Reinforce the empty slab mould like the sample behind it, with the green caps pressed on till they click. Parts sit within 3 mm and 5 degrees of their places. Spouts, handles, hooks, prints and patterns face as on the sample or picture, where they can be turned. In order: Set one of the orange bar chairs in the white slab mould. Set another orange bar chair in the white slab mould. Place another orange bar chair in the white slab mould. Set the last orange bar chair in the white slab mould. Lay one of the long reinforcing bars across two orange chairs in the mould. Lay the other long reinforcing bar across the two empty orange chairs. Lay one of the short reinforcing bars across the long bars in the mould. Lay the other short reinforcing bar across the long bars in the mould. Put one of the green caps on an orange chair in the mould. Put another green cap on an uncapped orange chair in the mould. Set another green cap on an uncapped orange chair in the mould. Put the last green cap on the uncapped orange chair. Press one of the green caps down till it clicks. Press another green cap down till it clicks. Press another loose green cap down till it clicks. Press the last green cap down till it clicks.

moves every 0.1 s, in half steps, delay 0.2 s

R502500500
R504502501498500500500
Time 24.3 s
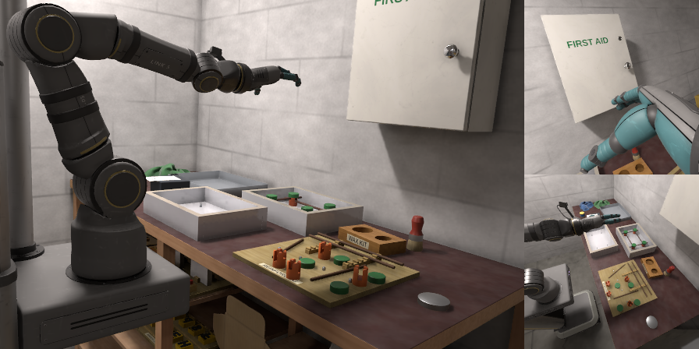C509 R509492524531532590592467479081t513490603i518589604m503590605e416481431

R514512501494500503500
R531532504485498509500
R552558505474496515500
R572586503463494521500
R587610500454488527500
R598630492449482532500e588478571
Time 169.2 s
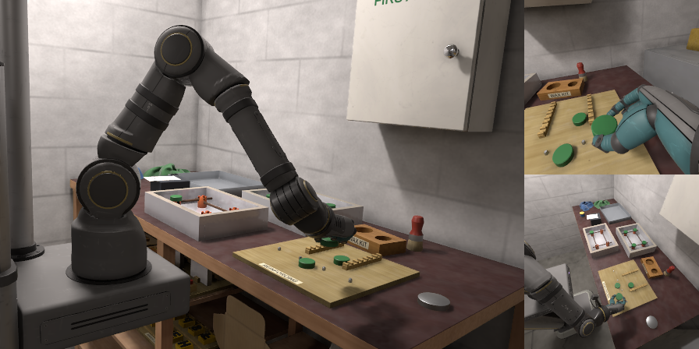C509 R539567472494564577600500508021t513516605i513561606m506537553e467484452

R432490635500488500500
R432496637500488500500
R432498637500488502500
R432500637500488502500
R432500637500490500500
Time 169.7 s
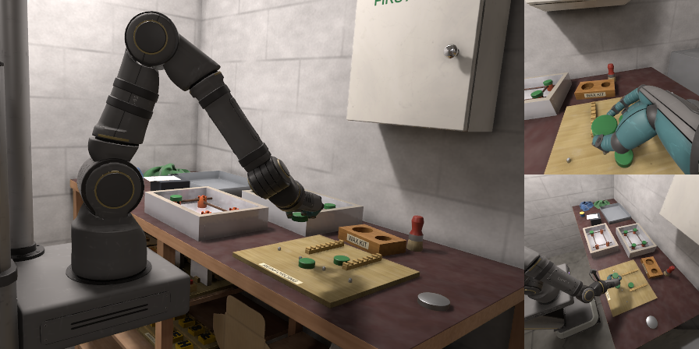C509 R525563499488564576599500516021t513516605i513561606m506537553e453479453

R432500635500490500500
R430500637500490500500
R432500637500488500500
R432502637500488500500
R432504635500488500500
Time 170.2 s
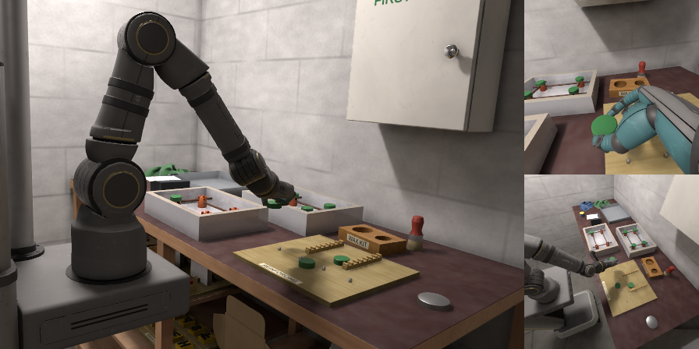C509 R512564526482564574597500523020t513516605i513561606m506537553e449478456

R432508635500490500500
R431514633500490500500
R438526624
R445536608e502528579
R461544576e501528571
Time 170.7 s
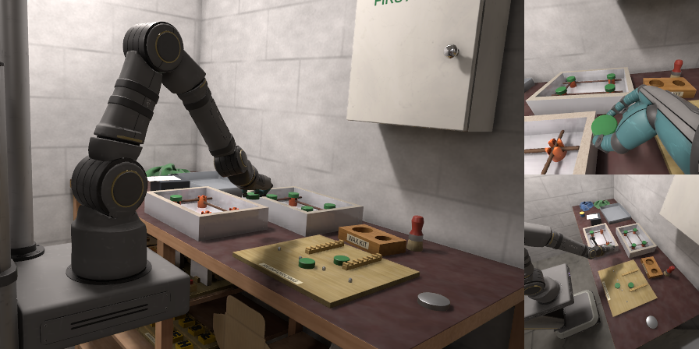C509 R498565553477565573595500531020t513516605i513561606m506537553e450480465

R476544547e500526557
R490532522500500500500t502512498m500501499e502518534
Re501510518
hold
hold
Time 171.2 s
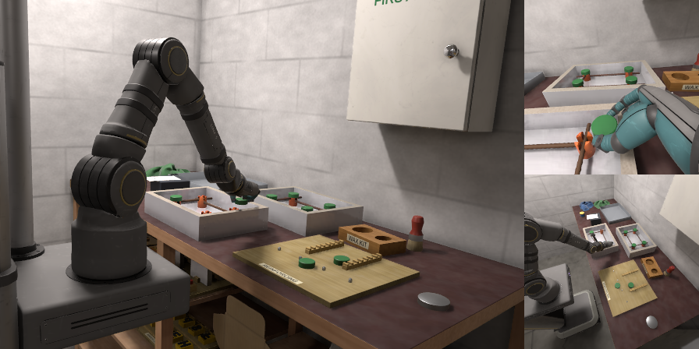C509 R491573566476565572595500532021t513516605i513561606m506538553e451485478

R502500498
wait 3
R502500498
hold
hold
R496502509
R486504523500500498500
R476508537499498496500
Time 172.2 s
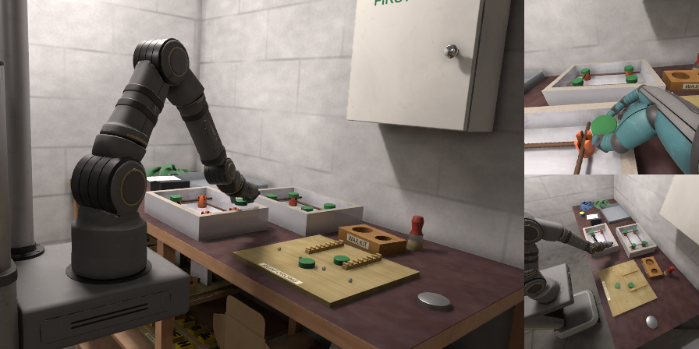C509 R491573565476565572595500532021t514516605i513561606m506538552e451485479

R472514544
R477520539
R485528527500500498500
R492528514
R499526504
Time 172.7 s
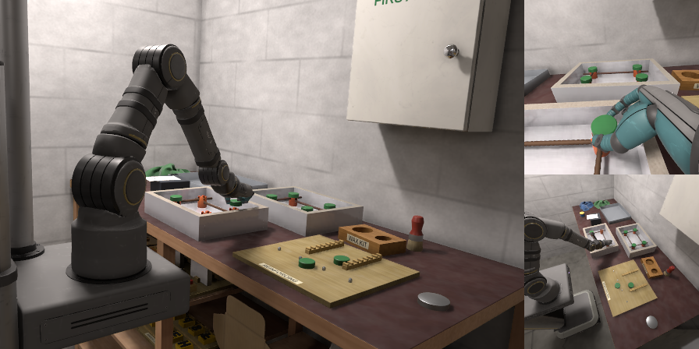C509 R487576572476565572595499533021t514516605i513561606m506538552e449488483

R500518500
hold
hold
Rt499512498
hold
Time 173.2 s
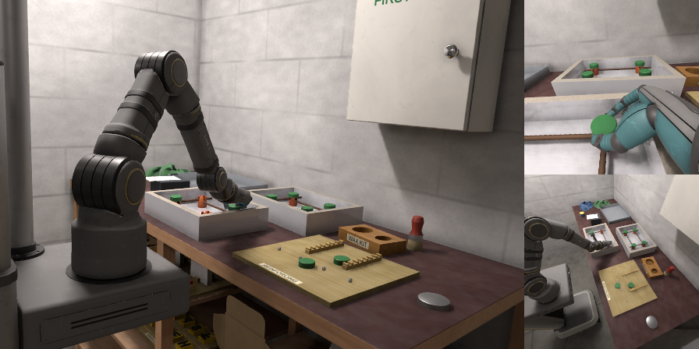C509 R486580574477566572595498532021t515516605i513560606m506538552e449490487

hold
Rt499506499i500494499
Rt501500500i500499500
Rt500499500i500501500
Rt500499500i500502500
Rt499498500i500502500
Rt499497500i500503500
Rt499493500i500508500m500499504
Rt499495500m500499505
Rt499497500m500500505
Rt499499500m500500505
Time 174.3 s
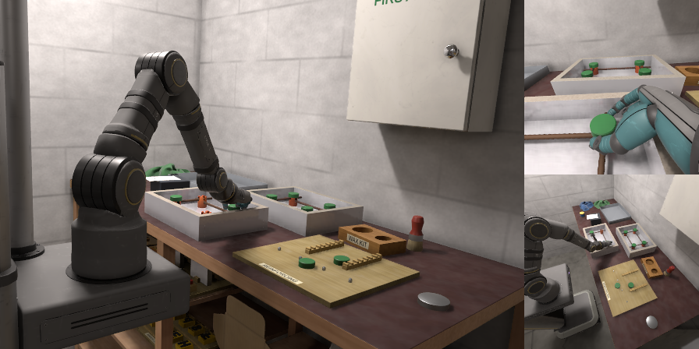C509 R486580574477566572595498532028t515511605i513566606m506538553e449491487

R500488500m500500504
R500472500m500499504
R505450493
R514430477t499501500
R530426452
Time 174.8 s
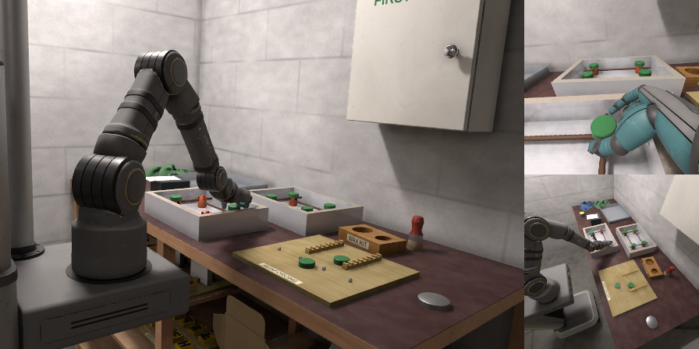C509 R486579574477566572595498532034t514508605i513570606m506537561e449490487

R547432422
R562448397
R571464381
R576480372
R575490370
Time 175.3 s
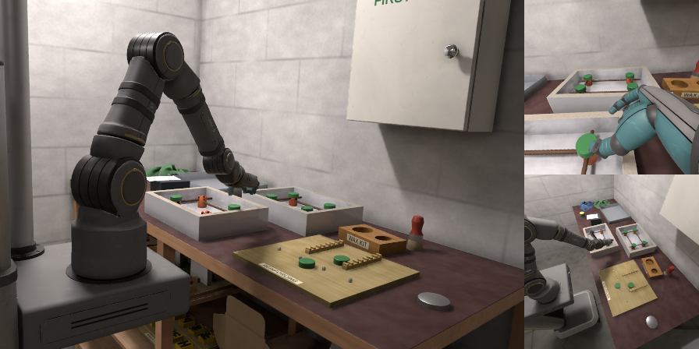C509 R492566564477566572595498532033t513508605i513570606m506536562e449482473

R575496370
R575498370
R576500372498498500500
R578500372498494500500
R578500372496486499500
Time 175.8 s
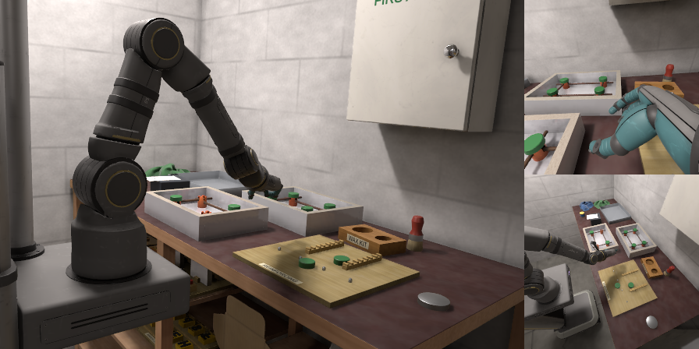C509 R507563539477565572595498532033t513508605i513570606m506536562e451479461

R578500372491478498500
R578502372489472498500e553518498
R578508372487468498500
R576518372487468498500
R574530374487466496500
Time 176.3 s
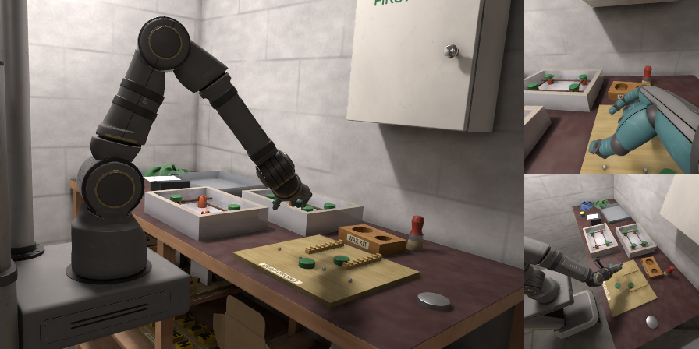C509 R522563513472568568591498541033t513508605i513570606m506536562e457480457

R568546386489470496500
R557562404491474498500
R540570431494482499500
R525566459
R513550481
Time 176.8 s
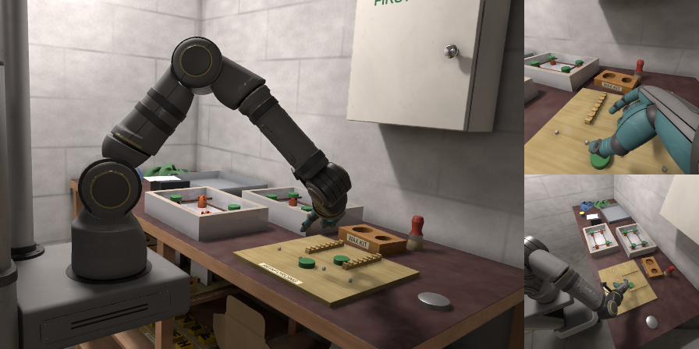C509 R536570489460573555581500559033t513508605i513571606m506536562e474489457

R505530495
hold
hold
hold
hold
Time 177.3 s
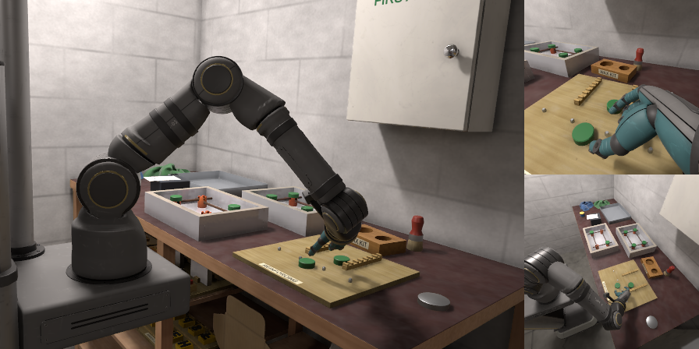C509 R539579484457574552578501563033t513508605i513571606m506536562e482496456

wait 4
R487506517
R475514531500500498500
R464528545
R462542546
R472548536
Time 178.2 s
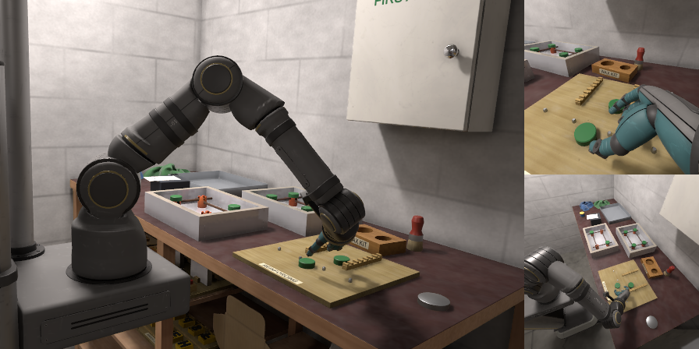C509 R537580486458574552578501563033t513508605i513571606m506536562e481495457

R483546519
R493530507
hold
hold
hold
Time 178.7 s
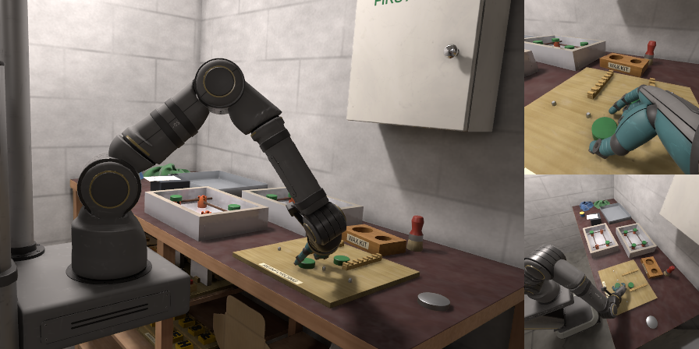C509 R532588492458574552578500563033t513508605i513571606m506536562e482497459

hold
Rt500503500i500497500
hold
Ri500496500
Rt500503500i500495500
Rt500504500
Ri500495500
